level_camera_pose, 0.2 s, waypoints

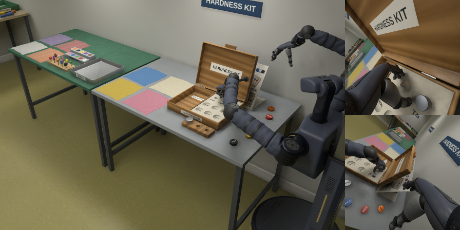R 625 763 1722, 0 100 0, -69 0 72, 96, tips 15 -12 123, 21 106 124, 4 106 125, -13 107 122, -28 104 102. L 326 1049 1791, 0 100 0, 32 0 -95, 62, tips 15 -8 125, 24 -85 125, 6 -85 125, -10 -40 62, -22 -39 57. Base. Camera 1123, -1 55 84, 100 1 0
R656691680500600500431500572096t500500500i500500500m500500500r500500500l500500500 L582762698500600500532500405062t500500500i500500500m500500500r500500500l500500500 B500500500

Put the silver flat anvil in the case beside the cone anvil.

L582762698500600500532500405063i500499500r500500504
